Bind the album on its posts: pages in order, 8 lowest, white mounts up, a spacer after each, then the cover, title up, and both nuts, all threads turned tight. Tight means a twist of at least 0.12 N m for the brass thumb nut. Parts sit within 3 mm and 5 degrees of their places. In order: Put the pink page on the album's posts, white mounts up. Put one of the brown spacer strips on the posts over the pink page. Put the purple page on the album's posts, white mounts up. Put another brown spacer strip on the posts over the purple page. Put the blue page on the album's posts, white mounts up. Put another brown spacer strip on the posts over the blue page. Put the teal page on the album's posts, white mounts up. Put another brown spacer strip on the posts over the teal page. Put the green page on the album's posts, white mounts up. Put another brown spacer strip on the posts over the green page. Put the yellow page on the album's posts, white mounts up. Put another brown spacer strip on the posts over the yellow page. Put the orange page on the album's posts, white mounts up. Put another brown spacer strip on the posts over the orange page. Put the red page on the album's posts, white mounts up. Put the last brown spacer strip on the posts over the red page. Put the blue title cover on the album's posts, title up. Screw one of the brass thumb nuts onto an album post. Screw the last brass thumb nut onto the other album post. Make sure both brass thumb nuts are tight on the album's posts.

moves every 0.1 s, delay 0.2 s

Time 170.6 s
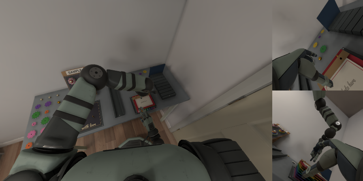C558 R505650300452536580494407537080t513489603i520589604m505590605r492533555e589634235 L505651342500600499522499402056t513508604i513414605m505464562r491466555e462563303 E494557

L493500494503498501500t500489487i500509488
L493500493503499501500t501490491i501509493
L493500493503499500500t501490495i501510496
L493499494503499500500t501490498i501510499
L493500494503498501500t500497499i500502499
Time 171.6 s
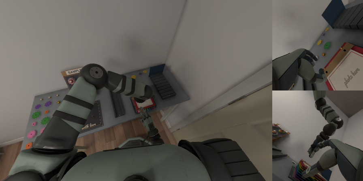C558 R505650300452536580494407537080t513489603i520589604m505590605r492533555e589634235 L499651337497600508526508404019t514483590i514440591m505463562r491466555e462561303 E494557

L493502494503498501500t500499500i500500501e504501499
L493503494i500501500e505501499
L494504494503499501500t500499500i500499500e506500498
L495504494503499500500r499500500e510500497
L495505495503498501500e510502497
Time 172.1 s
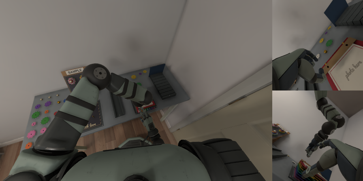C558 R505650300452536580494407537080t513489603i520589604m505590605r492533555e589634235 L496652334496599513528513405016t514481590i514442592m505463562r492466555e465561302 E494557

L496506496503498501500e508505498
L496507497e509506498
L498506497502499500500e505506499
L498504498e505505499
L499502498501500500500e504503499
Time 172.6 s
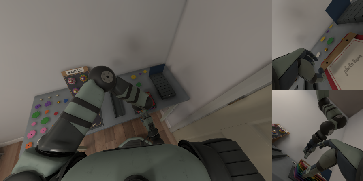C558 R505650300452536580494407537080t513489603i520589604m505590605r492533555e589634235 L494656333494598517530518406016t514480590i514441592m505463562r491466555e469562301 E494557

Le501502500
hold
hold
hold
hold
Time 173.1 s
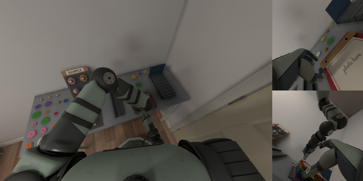C558 R505650300452536580494407537080t513489603i520589604m505590605r492533555e589634235 L494657332494598518530519407016t514480590i514441592m505463562r491466555e470563301 E494557

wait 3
L499502499
L499504499
L499507499499499500500
L499508499t501499500i500502500
L499506499t501495500i501505500
L499503499
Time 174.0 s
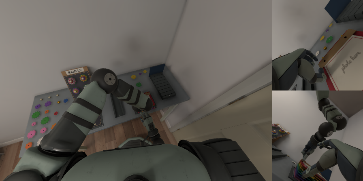C558 R505650300452536580494407537080t513489603i520589604m505590605r492533555e589634235 L494659332494598517531519407016t514480590i514441592m505463562r491466555e470565301 E494557

Li500505500
Li500505500
L499499499499500500500t500499500i499500500
Lt499502499i500501499
Lt500500499i501504498m500500499r500500499
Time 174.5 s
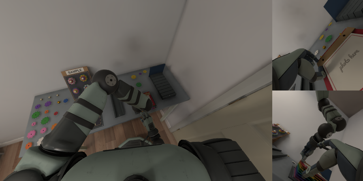C558 R505650300452536580494407537080t513489603i520589604m505590605r492533555e589634235 L493660332494598517531518407008t515476591i515446592m505463562r491466555e471566301 E494557

Lt500499499m500500497r500500497
Lt501497499i501505498
Lm500500497
L500499498t500497499m500500497r500500498
L500498498r500500498
L500495499500500499500m500500497r500500498
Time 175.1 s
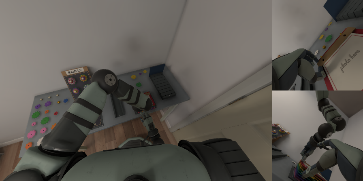C558 R505650300452536580494407537080t513489603i520589604m505590605r492533555e589634235 L493660332494598516531518407008t514476590i515447591m505463559r491466553e470566301 E494557

L500492499499500499500r500500498
L499491499494500497500
L498491499489500494500m500499498r500499498
L498492500488500493500
L499494500490500494500
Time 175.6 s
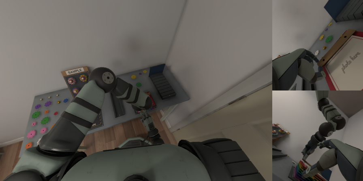C558 R505650300452535580494407537080t513489603i520589604m505590605r492533555e589634235 L494658332495599513531514406008t514476590i515447591m505463555r491466550e468563302 E494557

hold
L500498499498500499500
hold
hold
hold
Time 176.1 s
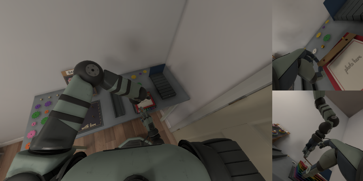C558 R506650300452536580494407537080t513489603i520589604m505590605r492533555e589634235 L494656332503600499532498405009t515476590i515447591m505462554r491465548e459559303 E494557

hold
hold
L498499499
hold
hold
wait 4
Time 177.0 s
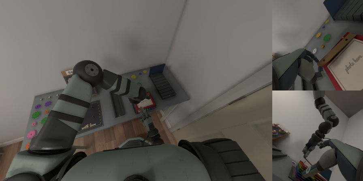C558 R505650300452536580494407537080t513489603i520589604m505590605r492533555e589634235 L494655332503600499532498405009t514476590i515447591m505462554r491465548e458558303 E494557

L499500499
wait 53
Lt499496498i500504499r500499500
hold
hold
hold
hold
hold
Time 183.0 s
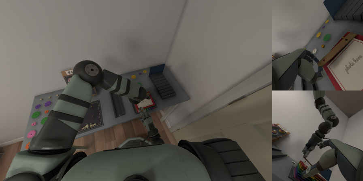C558 R505650300452536580494407537080t513489603i520589604m505590605r492533555e589634235 L494656332503600499532498405009t514475590i515447592m505462554r491464548e458558303 E494557

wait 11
R510499503t500505501i500497501m500498500
R522497507t500509501i500493501m500495500 L500499499
R536495513498500500500t500511501i500490501m500492500 L501497496500498501500
R546494518496500499500t500511500i500489500m501490500 L502496493500495502500
R551492522492500497500t499511500i500489500m501489500e540463512 L504496491500492502500
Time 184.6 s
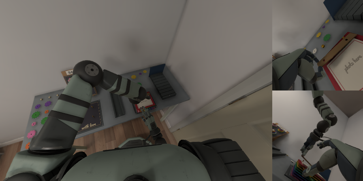C558 R510649302452536580494407537080t513494604i520586605m505588605r492533555e593632236 L494655332503600499532498405009t514475590i515447592m505462554r491464548e459558303 E494557

R552490525488501496500t499511500i500489500m500489500e541455513 L505498489500490501500e519501495
R548489527485501495500t500511500i500489500m500489500e538450517 L505500487500489501500e523499493
R545487529485501495500t500512500i500489500m500489500e534446520 L504501487501489501500
R542485532486500496500t500512500i500489500m500489500 L504503489501490500500
R538483536486500496500t500510500i500489500m500488500 L504505491500491500500
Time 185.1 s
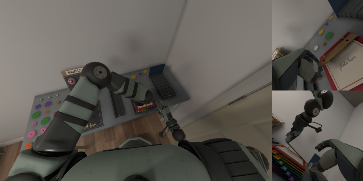C558 R535646314455551573489416553046t512511604i520568605m505572605r492533555e612612243 L495655328500600499545499411009t514475590i515447592m505462554r491464548e466558301 E494557

R532480540486501495500t500508500i500495500m500489500 L503506494500493500500
R527478543485501495500t500503500i500495500m500496500 L502508495500496500500
R520476547485500495500t500503500i500497500m500496500 L500507497
R513474551485501495500m500499500 L499506498t501498499e500509501
R508475553485501495500t501506498i500496499m500496499r500501499 L499504499t500499500i500501500e497508502
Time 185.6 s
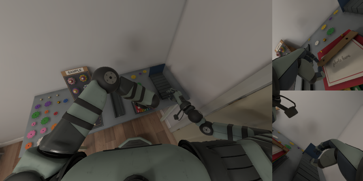C558 R554638333460572557484433573019t512524605i520556605m505556605r492533555e622583253 L497657324500600499558499418009t513475590i515446592m505462554r491464548e473562299 E494557

R504478552485501495500t500501500i500499500m500498500r499500500e493511524 Lt500501500i500499500e498505500
R499481552485501495500e487518539 L499500499
R494481557484501494500r500500501e477517558 Lt500501500i500498500
R488481561484501494500e468513568 Lt500504500i500495499m500501503r500501503
R483486556485500495500 L499498500500500499500t500505500i499495499m500500505r500501504
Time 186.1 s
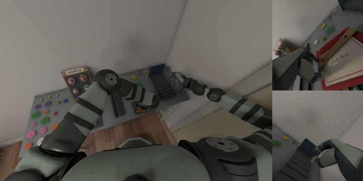C558 R559628358466587537480455587013t513527604i520552605m505553605r491534555e620581262 L498659324500600499558500418009t513476590i515446592m505462554r491464548e472565300 E494557

R479494551485500495500 L501494500501500498500t500504500m500500505r500501505
R477499548485500495500 L503489501502500497500m500500505r500501504e502489498
R478506541487500496500e444481552 L508490504503499496500m500501504e503491498
R481513534490500497500e445479542 L512493508504499494500r500501502
R486517529492501497500e444482532 L515495510505500493500
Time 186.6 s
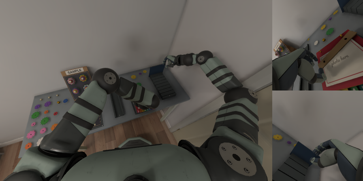C558 R551623387474596511478483596014t513526605i520552605m505553605r492534556e599583296 L498657324502600501558499418017t513481590i514441591m505463560r491466553e472563299 E494557

R490519521495501497500e451490523 L518496512507500491500
R495519513 L519498513507500491500e501508501
R499513504 L517500512506500492500e499511502
R500506499 L514500509505500494500e498512502
L507499504503500496500e499508502
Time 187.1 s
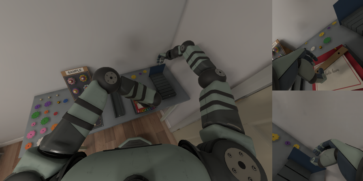C558 R545631401479598499477496597014t513526605i520552605m505553605r492534556e575576311 L508655330515598510558499419016t513481590i514441591m505464562r491467555e474562298 E494557

L501499500e500503501
hold
hold
hold
hold
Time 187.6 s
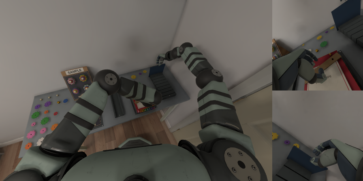C558 R544633401479598499478496597014t513526605i520552605m505553605r492534556e574577311 L512655333521597514558499419016t513481590i514441591m505464562r491467555e473565299 E494557

R499499497 L500499499
hold
R498499497 L500499498
hold
hold
L499499499
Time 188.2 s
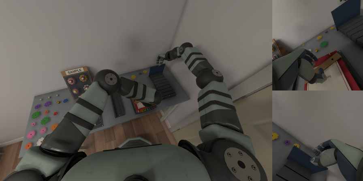C558 R544633401479598499478496597014t513526605i520552605m505553605r492534556e574577311 L512655333521597514558499419016t513481590i514441591m505464562r491467555e473565299 E494557

L499500499t500499500i500501500
L500503499t501496500i501504499m500500498r500499498
L500507499500501500500t500499500i500501500m500499500r500499500
L500510498500502500500m500500501e499510501
L500510498t500501500r500500501e499511501
L499508498e499510501
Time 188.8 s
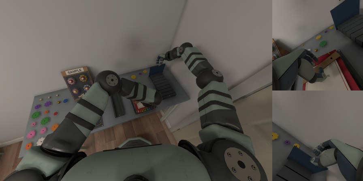C558 R544633401479598499478496597014t513526605i520552605m505553605r492534556e574577311 L512657333521597514557499418014t514479590i514443591m505463561r491466555e473566299 E494557

L499504499
hold
R499499497
Lt500499500i500502500
Lt501496500i501505500
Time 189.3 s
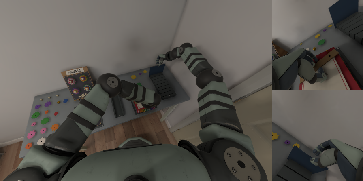C558 R544633401479598499478496597014t513526605i520552605m505553605r492534556e574577311 L512660333521597514557499418015t514480590i514442591m505464563r491466555e473570299 E494557

hold
Lt501496500i501505500
Li500505500
Lt500502500i500501500
Lt499499499i500503498m500500498r500500499
Lt500498499m500500497r500500497
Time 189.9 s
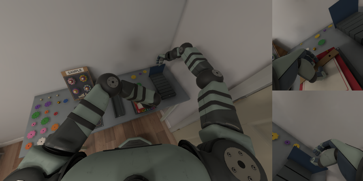C558 R544633401479598499478496597014t513526605i520552605m505553605r492534556e575577311 L512660333521597514557499418009t515476590i515446592m505464563r491466555e473570299 E494557

Lt500496499i501505498
Lm500500497
Lm500500497r500500498
Lr500500498
Lm500500497r500500498
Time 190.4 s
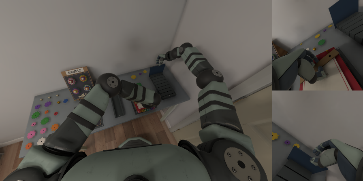C558 R544633401479598499478496597014t513526605i520552605m505553605r492534556e575577311 L512660333521597514557499418008t514476590i515447592m505464559r491466552e473570299 E494557

Lr500500498
hold
L500499498m500499498r500499498
L500497498
L500494499
L499491500501501500500
L497489503501502500500
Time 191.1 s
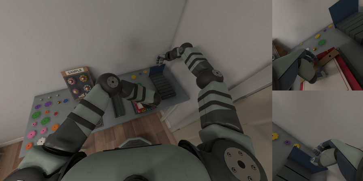C558 R544633401479598499478496597014t513526605i520552605m505553605r492534556e575577311 L512660333521597514557499418008t514476590i515447592m505463554r491465549e473569299 E494557

L495489507500503499500t501498499i500502499m500500501
L493492512499507499500m500500502r500500501
L492495515499511500500r500500502
L492498516499513500500m500500502
L492499515499513499500
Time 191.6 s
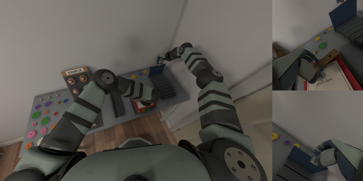C558 R544633401479598499478496597014t513526605i520552605m505553605r492534556e574577311 L511656336523597512552499415008t515476591i515448591m505463555r491465548e468565301 E494557

L493499512500511499500
L495499508500508500500
L498499503500505500500
L499499500
hold
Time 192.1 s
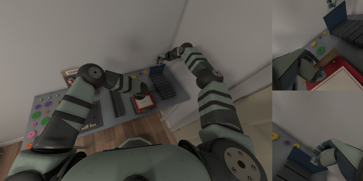C558 R544633401479598499478496597014t513526605i520552605m505553605r492534556e575577311 L508655343525597506534498406008t515476591i515448591m505463557r491465550e459562303 E494557

hold
L499500498497499500500
L500501497492499500500
L501501495488500500500
L501501494487501500500
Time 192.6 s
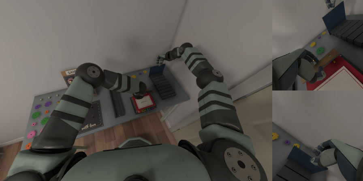C558 R544633401479598499478496597014t513526605i520552605m505553605r492534556e575577311 L508655343525597505532496405008t515476591i515448591m505463557r491465550e458561303 E494557

L500502494490500500500
L500503495494500500500
L500504496
L500504498
L499504498
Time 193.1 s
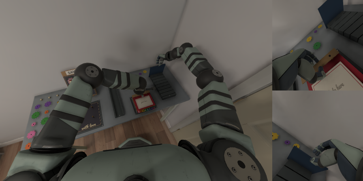C558 R544633401479598499478496597014t513526605i520552605m505553605r492534556e575577311 L509657340525596487532479408008t515476591i515448591m505463557r491465550e458562303 E494557

L499503499
L499503499
L499502499
hold
hold
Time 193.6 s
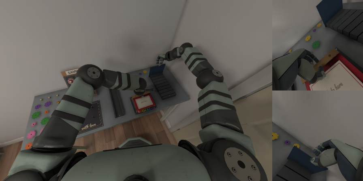C558 R544633401479598499478496597014t513526605i520552605m505553605r492534556e575577311 L509659340525596487532479408008t515476591i515448591m505463557r491465550e458563303 E494557

R499503497 L499502499498500500500t500498499i500501500
R499509498 L499504499496500499500t500499500
R500515498 L499503499t500501500i500499500
R499518498t500502500i500498500m500499500 L499501499
R499518497t500506500i500495500m500495500 Lt500501500
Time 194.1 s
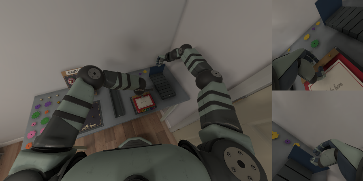C558 R544636401479598500478496597014t513526605i520552605m505553605r492534556e574578311 L509661340525595483532476408009t515476591i515448591m505463557r491465550e458564304 E494557

R499515498i500495500 Lt500502500i500498500
R499509498t500505500i500494500m500495500 L499500498499500500500t499504500i499496500
R499503497499500499500t500505500i500494500m500495500 L499499499t499507501i498490501m500500502r500501502
Rt500501500i500494500m500495500 L497493498500500500500t499504500i498489501m500501503r500501503
Rm500495500 L492486497501500501500i499493500m500501504r500501504
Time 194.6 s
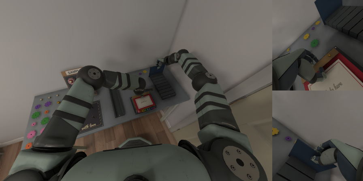C558 R544643402479598500478495597003t513531605i520546606m505547605r492534555e572582311 L509661340525595482532475409013t514480591i515445590m505463557r491465550e458565304 E494557

Rt500507498m500498499 L480481491503500503500i500499500m500500503
Rt501513496i499496498m499497498r500500498 L467479484504501505500m500500502r500500502e476478499
R499499497t502518493i498495497m499496496 L457478479505501507500m500500502e471477498
R499495497500500500500r500500498 L453479478505501508500i500501500m500500501
R499485497i499495497r500500498 L451480477505501508500
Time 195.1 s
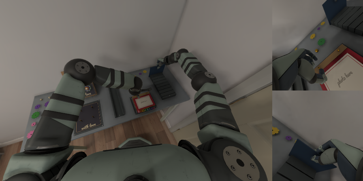C558 R544643401480598499478497597000t512532605i520542606m505544605r492534554e571581312 L499653336520597487532480407020t514483591i514438591m505463561r491466555e452557304 E494557

R500476497t502511496i500497498m500497499r500500498 L450481476505501508500
R500474497r500500498 L449482475505501508500
R499480497t502512496i499497498r500500498 L450486476505501508500
R499489498r500500498 L459494480504501507500
L472501486503501505500e491501499
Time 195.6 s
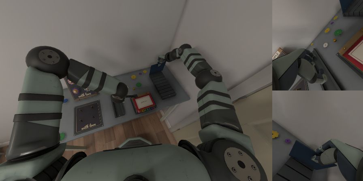C558 R545634401479598499478497597000t512532605i520542605m505545605r492534551e574577311 L473643324506600496532494406020t514483591i514438591m505463562r491466555e438545300 E494557

R499499499r500501498 L486503493
hold
hold
hold
Ri499498499r500501499
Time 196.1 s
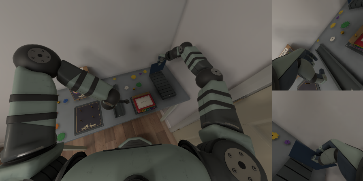C558 R545633401480598499478497597000t512532605i520542605m505545605r492535548e574576311 L463643320501600499532499405020t514483591i514438591m505463562r491466555e434543298 E494557

hold
R498498494502500501500
R496493487506500502500
R495492478509500504500e543518478
R493493470512501505500e545523473
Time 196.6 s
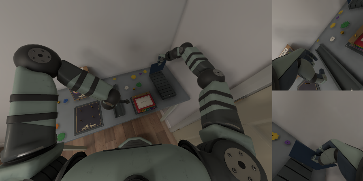C558 R544632400479598501478495597000t512532605i519542605m505545605r492536547e576576311 L463643320501600499531499405020t514483591i514438591m505463562r491466555e435543298 E494557

R492496466514501505500e543522468
R488498462515501506500e539520465
R485501458517500507500
R484504454518500507500t503513495i500497498
R484505452519500508500t503515494i499496498m500495497
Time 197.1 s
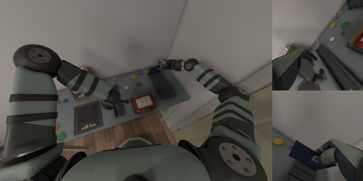C558 R540630385470593524481470594000t512532605i519542605m505545605r492536547e599586296 L463643320501600499531499405020t514483591i514438591m505463562r491466555e434543299 E494557

R484506452519501508500t503516494i499496498m499494497
R485507454518501508500i499496498
R485508455518500508500i499496498e502528478
R485508454519500508500i499496498e495535480
R484509454519501508500i499496498
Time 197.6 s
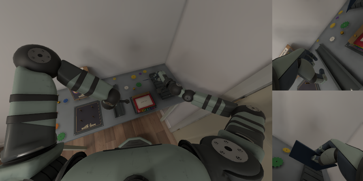C558 R532633363459575552489440579000t512533605i519542605m504545605r492536547e611594278 L463643320501600499531499405020t514483591i514438591m505463562r491466555e434543299 E494557

R485509456519502507500
R485511455520501507500
R485511455520501507500e478542478
R485511455520501508500e475541474
R486512457519502508500e473539470
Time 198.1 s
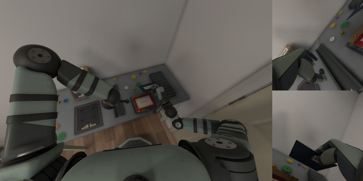C558 R525637340452548573500416555000t512533605i520542605m504545605r492536547e606612269 L463643320501600499531499405020t514483591i514438591m505463562r491466555e434543299 E494557

R486515458519502507500e469537465
R486517459519501507500t503515495i499496498e465536458
R488517465517501507500t503512496i499498498m501497498e465530461
R492516475513501505500e468522469
R495511487507500503500e478512483
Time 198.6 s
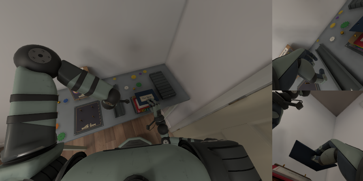C558 R519644319450514586513404524000t512532605i519542605m504545605r492536547e591632251 L463643320501600499531499405020t514483591i514438591m505463562r491466555e434543299 E494557

R498505495
hold
hold
hold
hold
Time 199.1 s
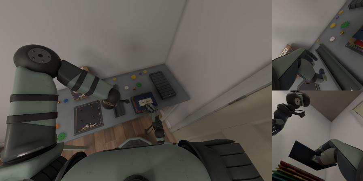C558 R517648314450505587517403515000t512532605i519542605m506545604r492536547e582638243 L463643320501600499531499405020t514483591i514438591m505463562r491466555e434543299 E494557

hold
R500499500
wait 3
R498500504497499499500
R496500508494498497500e509496503
R495501511493497497500e509496501
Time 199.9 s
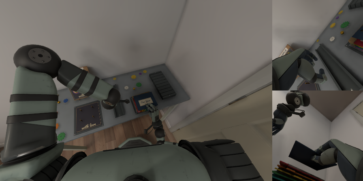C558 R517648315450506586517403516000t512532605i519542605m506545604r492536547e582638243 L463643320501600499531499405020t514483591i514438591m505463562r491466555e434543299 E494557

R495503511494497497500e506497503
R497504508
R499505504
R499506500
R499507500
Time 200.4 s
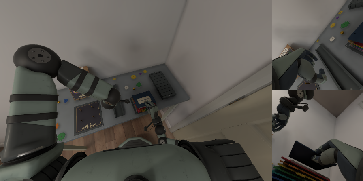C558 R515650320447516584512404525000t512532605i519542605m506545604r492536547e586636245 L463643320501600499531499405020t514483591i514438591m505463562r491466555e434543299 E494557

R499506500
R500504500
hold
R500500499
hold
